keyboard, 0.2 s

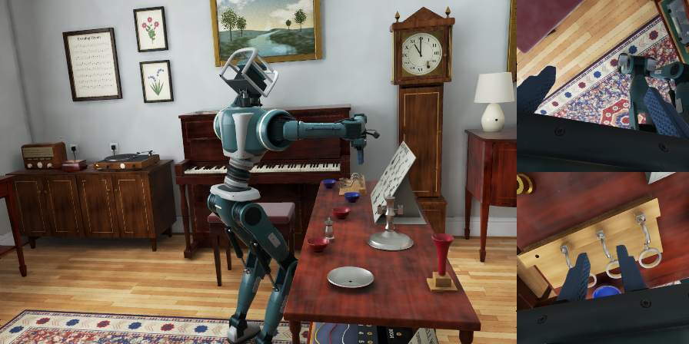R 489 441 2165, 2 100 -1, -36 0 -93, 34. L -40 348 2551, 0 100 -1, 49 -1 -87, 110. Base. Camera 592, -1 21 98, 100 6 0

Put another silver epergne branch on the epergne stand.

R> d3 f18 w45 q5
